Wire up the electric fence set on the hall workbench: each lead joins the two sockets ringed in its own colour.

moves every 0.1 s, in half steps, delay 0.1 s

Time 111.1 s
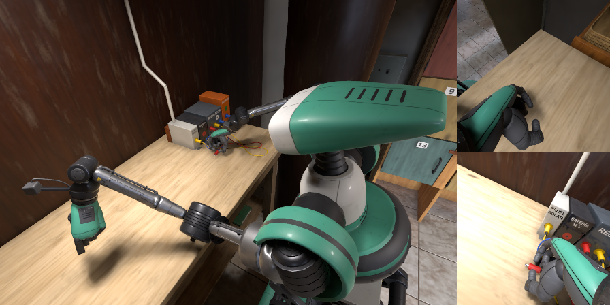C537 R474666469485595474413500550008t518530606i518564607m506543574r490540566l478539559e587606473 L383640342442580516458453578014t517474607i517432608m506457574r490460566l479461560e471637349

R507514512
hold
hold
R501500502
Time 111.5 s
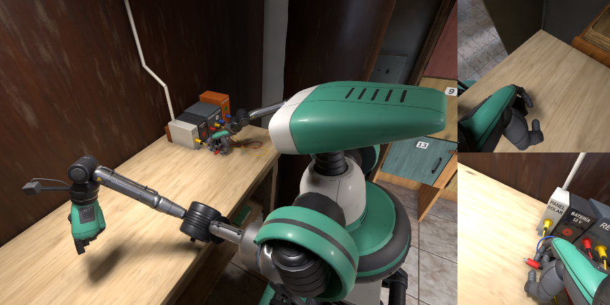C537 R475669470485595474413500550010t518529606i518564608m506543574r490540566l478539559e587607474 L383640342442580516458453578014t517474607i517432608m506457574r490460566l479461560e471637349

hold
hold
R500504500498504501500
R497506500497508503500t500503500i500498500
R497504500497506503500t500505500i501495500
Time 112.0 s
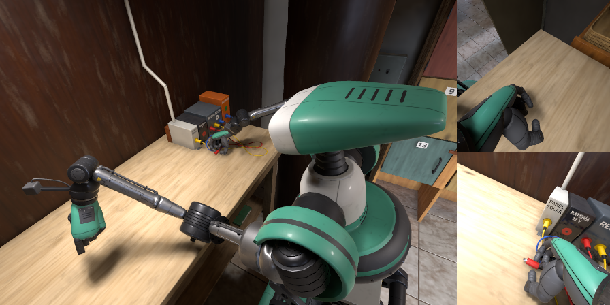C537 R475669471483595473415500553009t518530606i518564608m506543574r490540566l478539559e588607474 L383640342442580516458453578014t517474607i517432608m506457574r490460566l479461560e471637349

hold
Ri500495500
Ri500495500
Rt500500499i500497499
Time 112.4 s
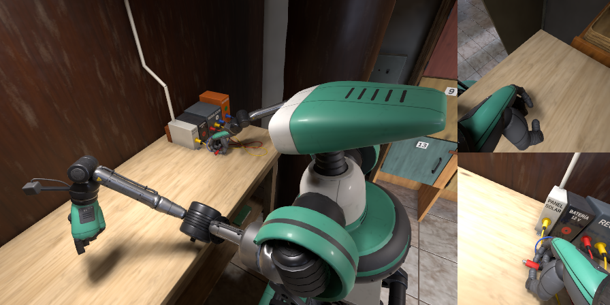C537 R475669471482595473415499553003t518533607i518559608m506543574r490540566l478539559e588607474 L383640342442580516458453578014t517474607i517432608m506457574r490460566l479461560e471637349

Rt501509495i502490494m500500498r500500498l501500498
Rt502516491i503484490m500500497r500500497
Rt502518490i503483490m500500497r500500497l501500497
Rm500500497r500500497
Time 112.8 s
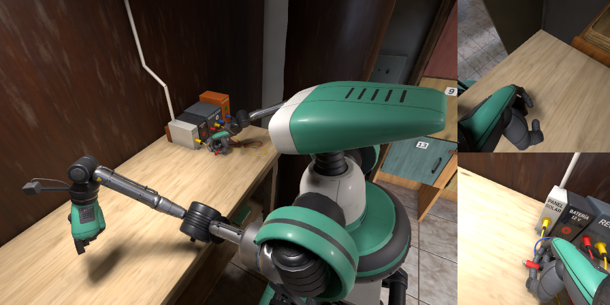C537 R475669471482595473415499553001t518534605i520557607m507543571r490540564l479539558e588607474 L383640342442580516458453578014t517474607i517432608m506457574r490460566l479461560e471637349

Ri502484490m500500497r500500497l501500498
Rt502518490i502483490m500500497r500500497l500500498
Rm500500497r500500497l500500498
hold
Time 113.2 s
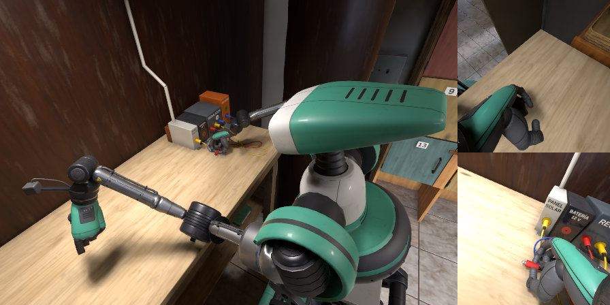C537 R475669470482595473415499553000t517535606i519557608m507544567r490540560l479539554e588607474 L383640342442580516458453578014t517474607i517432608m506457574r490460566l479461560e471637349

Rt503518489i503483489m500500497r500501497l500501498
hold
R500498500
R504476502499502498500m500501498r499501499l500501499
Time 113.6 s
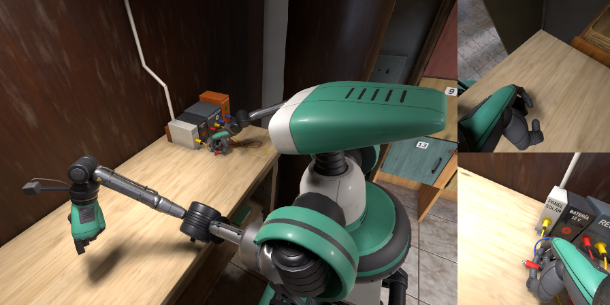C537 R475669470482595473415499553000t517535606i519557608m507544565r490541557l479540552e588607474 L383640342442580516458453578014t517474607i517432608m506457574r490460566l479461560e471637349

R507452505500506500500
R512444508498522501500e519484498
R519452513497540503500r500501499l500501499e520482496
R517468514497552503500
